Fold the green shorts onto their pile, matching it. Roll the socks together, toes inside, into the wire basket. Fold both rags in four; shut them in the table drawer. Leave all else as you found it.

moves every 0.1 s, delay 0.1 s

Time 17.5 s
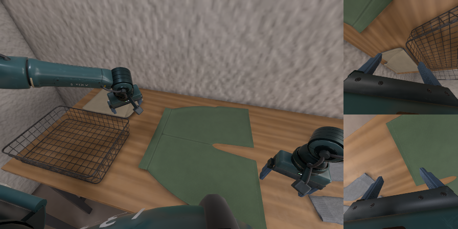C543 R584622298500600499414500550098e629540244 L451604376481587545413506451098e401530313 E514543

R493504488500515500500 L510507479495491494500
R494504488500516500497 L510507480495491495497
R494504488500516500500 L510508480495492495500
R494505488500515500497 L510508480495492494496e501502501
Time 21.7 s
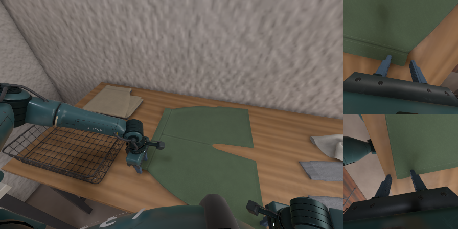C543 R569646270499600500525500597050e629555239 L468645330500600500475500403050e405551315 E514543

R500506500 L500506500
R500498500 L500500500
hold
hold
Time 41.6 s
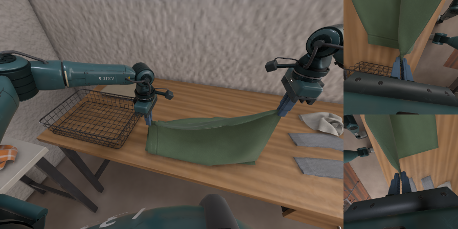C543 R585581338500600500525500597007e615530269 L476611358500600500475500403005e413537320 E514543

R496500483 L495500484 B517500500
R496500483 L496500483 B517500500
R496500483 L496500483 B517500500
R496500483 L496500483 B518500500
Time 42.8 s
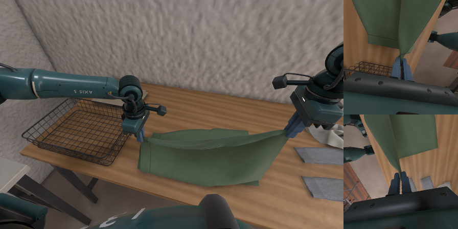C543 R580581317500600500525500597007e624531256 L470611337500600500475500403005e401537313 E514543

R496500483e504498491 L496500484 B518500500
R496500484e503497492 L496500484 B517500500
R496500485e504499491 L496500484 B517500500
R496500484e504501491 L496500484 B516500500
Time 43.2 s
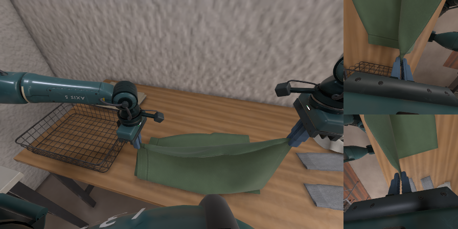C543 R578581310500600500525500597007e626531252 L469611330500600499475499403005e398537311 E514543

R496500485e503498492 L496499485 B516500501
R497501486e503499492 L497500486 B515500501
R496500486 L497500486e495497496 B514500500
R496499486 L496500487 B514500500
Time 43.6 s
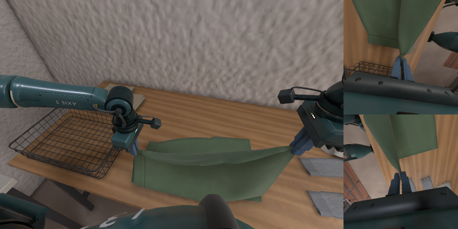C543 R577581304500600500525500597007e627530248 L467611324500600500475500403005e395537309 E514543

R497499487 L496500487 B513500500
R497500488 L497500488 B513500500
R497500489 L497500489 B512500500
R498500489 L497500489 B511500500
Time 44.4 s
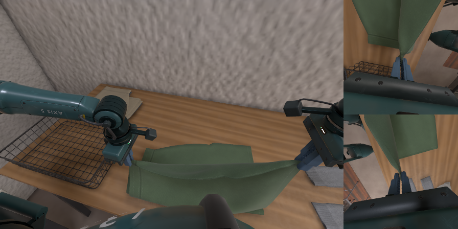C543 R574581294500600500525500597007e629531243 L465611314500600500475500403005e392537306 E514543

R498500493 L498500493 B507500500
R498500494 L498500493 B507500500
R499500495 L499500495 B506500500
R499500496 L499500496 B505500500
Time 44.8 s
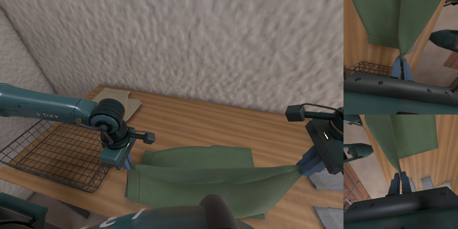C543 R573581291500600500525500597007e630531241 L464611311500600499475499403005e391537305 E514543

R499500496 L499500497
L499499497 B502500500
R500499498
hold
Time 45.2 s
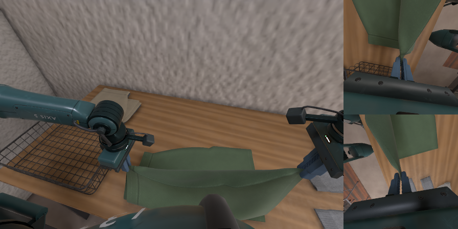C543 R573581290500600500525500597007e630531241 L463611310500600499475499403005e390537305 E514543

hold
hold
hold
hold
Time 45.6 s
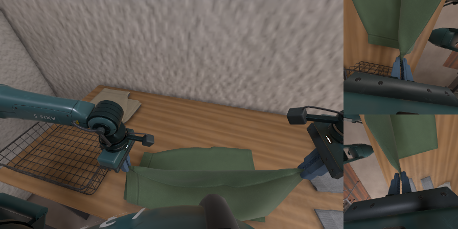C543 R573581290500600500525500597007e630531240 L463610309500600499475499403005e390537305 E514543

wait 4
R500499500e500502500 L500499500e499502499
Re500505500 Le499505499
Re500508500 Le498507498
R500499500e499509501 Le498508498
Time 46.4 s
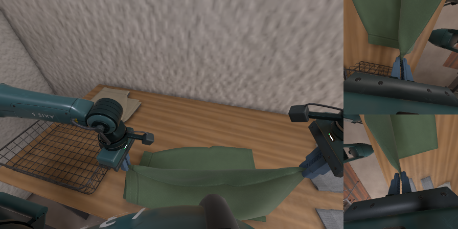C543 R573579290500600500525500597007e630530240 L463608309500600499475499403005e390536304 E514543

Re499511501 Le498510498
Re499512501 Le498512498
Re499513501 Le498513497
Re498513502 Le498513498
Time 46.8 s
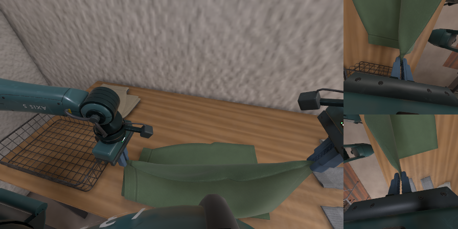C543 R573571290500600500525500597007e630527241 L463601309500600499475499403005e389533303 E514543

Re498513502 L500500500e499513498
R500500500e498512502 Le499512498
Re499511502 L500501500e499511498
Re499509502 Le499509499
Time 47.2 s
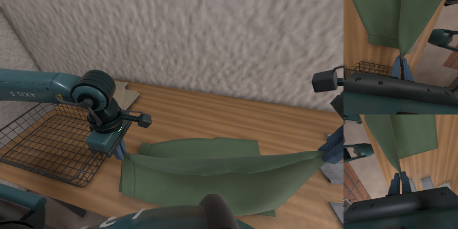C543 R573562290500600500525500597007e629523241 L464592309500600499475499403005e389529302 E514543

Re499507501 Le500507499
R500501499 L500501500
hold
R500500500
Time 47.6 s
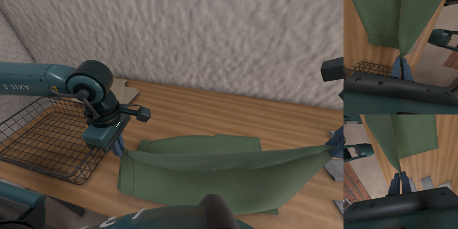C543 R573558289500600500525500597007e628522242 L464588309500600499475499403005e388528302 E514543

hold
hold
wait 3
R501500502497500501500 L500500501497500501500
R501501504494500502500 L500500502494500502500
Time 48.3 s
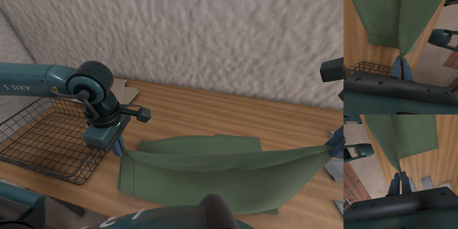C543 R573559290500600500525500597007e628523242 L464588309500600499475499403005e388529302 E514543

R502502508490500502500 L501501504490500503500
R503503510487500503500 L502502505487500503500
R503505512486500504500 L502502506486500503500
R503507512486500504500e492499518 L502503506486500504500
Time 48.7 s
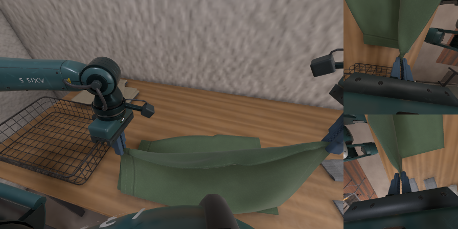C543 R574559292497599486525514596007e627523247 L464589311496599486475486404005e392529305 E514543

R503508513486500504500e490495519 L502504506486500504500
R503508515486500504500e489494520 L503505507486500504500
R503509516486500504500e487494522 L503505509486500503500
R503510516486500503500e485494523 L503505509486500503500
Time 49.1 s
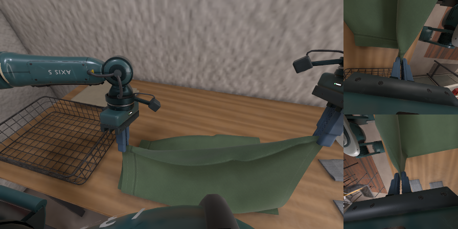C543 R575563298491594466524535591007e623522255 L465590314491594466477465409005e398530311 E514543

R504511516486500503500e484496524 L502506509486500504500
R504512517486500504500e482498526 L502506510486501504500
R504515519487500504500e479497527 L503507511486501504500
R504517521489500503500e476497528 L504509511486500504500
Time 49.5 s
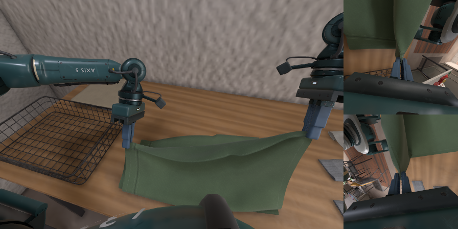C543 R576567305486584447521554581006e616520265 L466592317486584447479446419005e406533316 E514543

R505520522490500502500e473499529 L503511512486500504500
R505523523491500502500e472509530 L503512512486500503500
R505525522491500502500e468512531 L504513512487500503500e526511510
R504525520491500502500e460508532 L504513512489500503500e528507510
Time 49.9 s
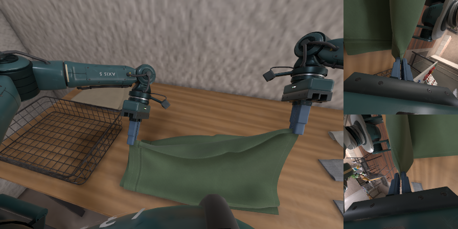C543 R578575314483574435519567572006e605520277 L468597322482570431482429432005e416538321 E514543

R504521517493500502500e456503529 L503511510491500503500e525505508
R502516513497500501500e462502522 L501509508493500502500e521504504
R501509508e478503513 L500505505
Re493502505
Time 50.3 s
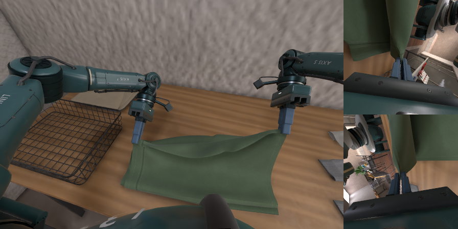C543 R580585321481566428517575564006e589523289 L469602326480559422485419443005e426541324 E514543

hold
R501500499
hold
hold
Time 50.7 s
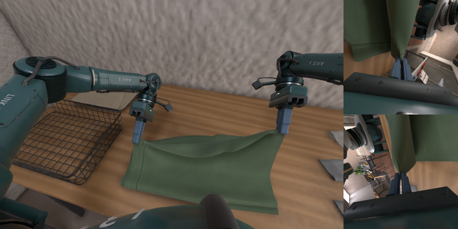C543 R580586322481567428517574565006e587524290 L469602327479559422485419443005e427541325 E514543

L500500500499500500500
R500500500
hold
hold
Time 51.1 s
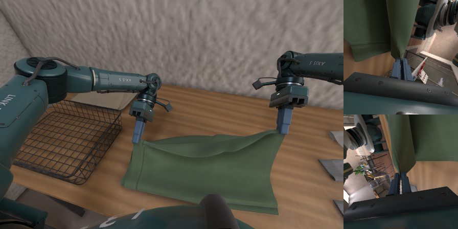C543 R580586322481567428517574565006e587524290 L469602327479558421485419444005e427541325 E514543

R500500500499500500500
hold
hold
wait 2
R501505505502500500500 L501503502502500500500
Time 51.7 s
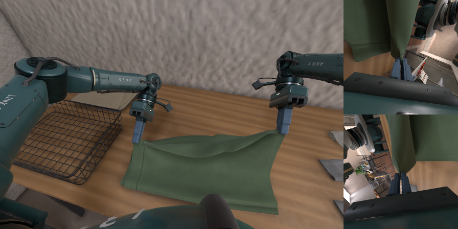C543 R580586322481566428517575564006e587524290 L469602327479558421485419444005e427541325 E514543

R503512511504500499500 L502507506504500499500
R504519518505500498500 L502512509506500498500
R505525522507500498500 L502515511508500498500
R505529522509499498500 L502516512509500498500
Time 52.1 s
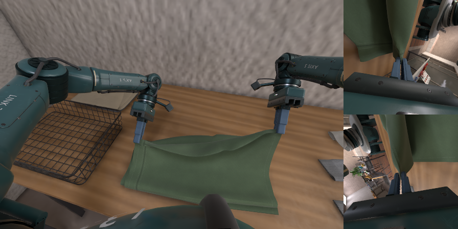C543 R581590326482570431518572568006e584529292 L469605329480562424484422440005e428542325 E514543

R505531521510500497500 L503516511510500498500
R504532519510500497500 L502516510511500497500
R504533517511500497500 L502516509511500497500
R504534516512500497500 L501515508512500497500
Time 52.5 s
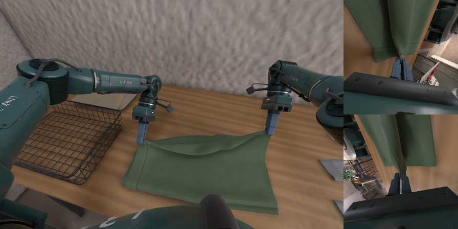C543 R583603335485579441520561576006e576545295 L470612334482573434482432429005e427542324 E514543

R504533514512500497500e510505498 L502515507512500497500
R502527511509500497500e513501495 L501512506510500497500
R501520509508500498500e514498496 L501508503507500498500
R500511506e506499497 L500504502
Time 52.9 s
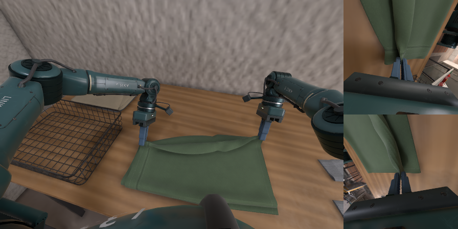C543 R584616340488588453522548585006e578548294 L471618337486583446479444420005e424542324 E514543

Re502500499 L500501501e500497499
hold
R500499500501500500500
hold
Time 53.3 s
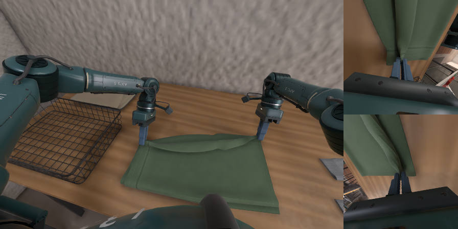C543 R584617341489589457522545586006e580547293 L471617337486585449478447418005e423539324 E514543

hold
hold
R500500500499500500504 L500500500500499500505
R501500500499500500524 L500499500500499500525
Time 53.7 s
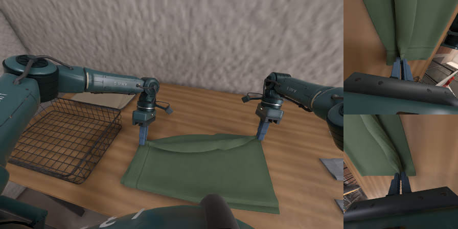C543 R584617341489590457522544587006e581545293 L471617337486585449478447418005e423540324 E514543

R500499501 L500498501
R500498501500500500521 L500498502500500500525
R500498501 L501498502
hold
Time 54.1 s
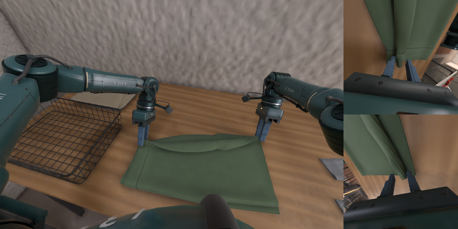C543 R584616342489589457522545586037e579547294 L471616338487585449479447418033e423539324 E514543

hold
R500500500
hold
hold
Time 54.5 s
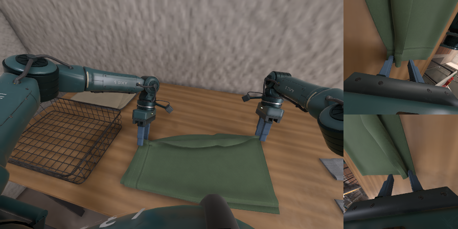C543 R584616342489589457523545587040e579547294 L471616338487585449479447418040e424539324 E514543

hold
hold
R501494502504500499504 L500494503503501499503
R503486504507500498510e531471491 L500487507507501498510
R504477505511500497500e538467486 L500478508511500497500
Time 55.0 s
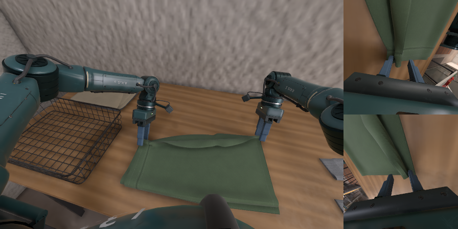C543 R584616342489590458523543587044e582545293 L471616338487585450478448417041e423539323 E514543

R502473506513500496504e536465480 L500474507513500496504
R501470505514500496500 L500472504515500496500
R501471502514500497504 L499472500515500496504
R500473499513500497500 L498473494515500496500
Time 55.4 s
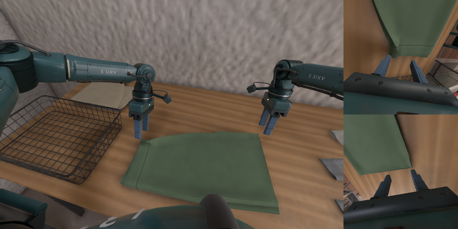C543 R586605344494597475525526593054e596530286 L471606341491594467476465409054e415531321 E514543

R499474497512500497500 L498473491515500496500
R499479496510500498500 L498478489512500497500
R500485497507500498500 L498484491508500498500
R500493498504500499500 L499492495504500499500
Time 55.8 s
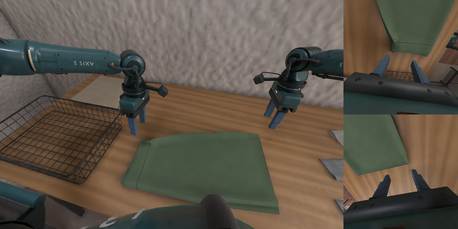C543 R586594344498600492525508596058e605519277 L471594338497599487474487404058e405524315 E514543

R499498499501500500503 L499498498501500500503
L500501500500500500500
L500501500
L500500500
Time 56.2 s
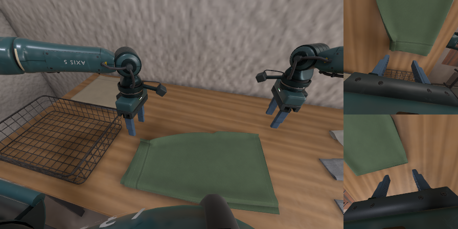C543 R586593343499600496525504597061e607517275 L470592337498600491474490404061e403523313 E514543

hold
hold
R498500501500497500500 L504500495500497500500
R495500501500493501500 L508500489501493500500
R492500502499490501500 L513500482503489499500
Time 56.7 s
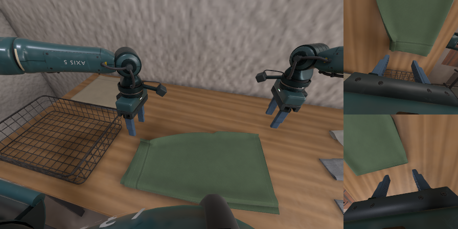C543 R585593343499600495524505597061e606517275 L471593336498600491476490403061e403523313 E514543

R490500502499487501503 L516500478503486499503
R488500502499486501500 L518500476503484499500e506493502
R488501502500485501504 L518500477503484500504e510491504
R488501502500485501500 L518501477503484500500
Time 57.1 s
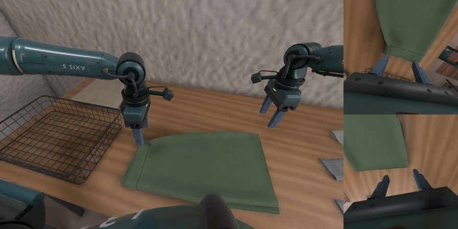C543 R581592344498600494506506600064e605518277 L477592327500600495495495400064e405521314 E514543

R488501502499486502500 L518501478503484499500
R487501502499486502500 L518501479504484499500
R487501502499486501503 L519501481504484499503
R487501502500485501500 L519501482503484499500
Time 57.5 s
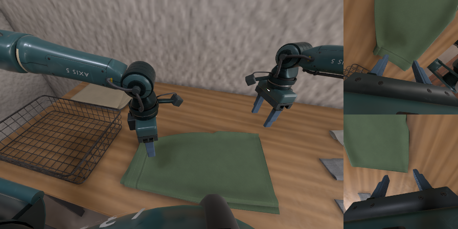C543 R576593345497600493485507599065e602520280 L485593318502600500518500402065e410519316 E514543

R486501502500485501500e492499506 L518501483503484499500
R486501502499486501500 L518501484503484499500
R486501502499486501500 L519501486503485499500
R486502502499485502500 L519502488503485499500
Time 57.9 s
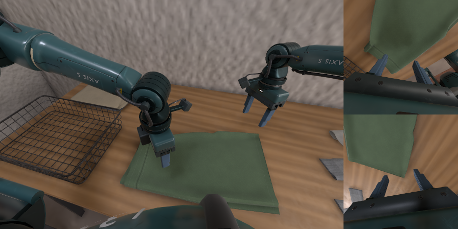C543 R570593346498600491464507593068e599520282 L493593311503600506540504408068e420516320 E514543

R485502502500485502503 L520502489503484499503e529492505
R485503502500485502500 L520503489502484498500
R484504502500484502500 L520504490501485498500
R484505502499484502500 L519505490500485498500
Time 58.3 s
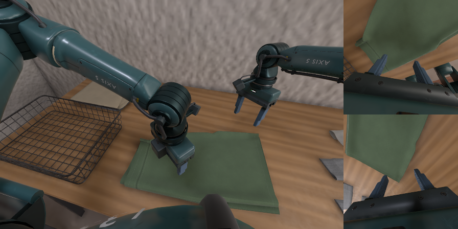C543 R564594346497599490445507583071e596521285 L501594306503599510559506420071e431514322 E514543

R484506502499484502500 L519506490500485498500
R483508501500484502500 L520508490501485498500
R483509501500484502500 L520509491501485498500
R482510501500484502500 L519510491501485498500
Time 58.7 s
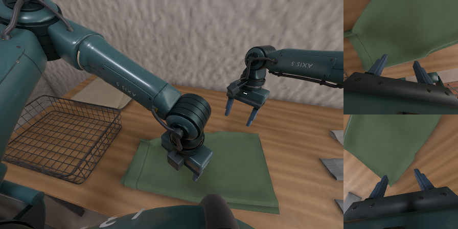C543 R557597347497599489427505568071e592524288 L509597301503599511576505435071e443515323 E514543

R482511502499485502500 L519510492501486498500
R481512502500484502500 L519512492500486498500
R482512501500484502500 L519513493500485497500
R481513501500484502500 L519513494501485497500
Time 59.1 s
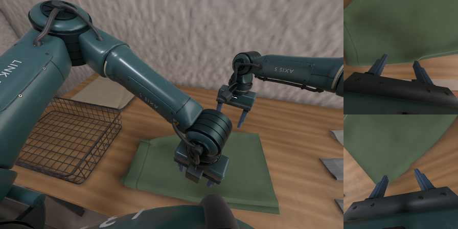C543 R549601348496599487413503549071e587528291 L517601298503599512588503452071e453518324 E514543

R481513501499485502500 L518512494501486498500
R484511501499488502500 L516510496500488499500
R489507501500491502500 L511508497500492499500
R494504500 L506504498500496499500
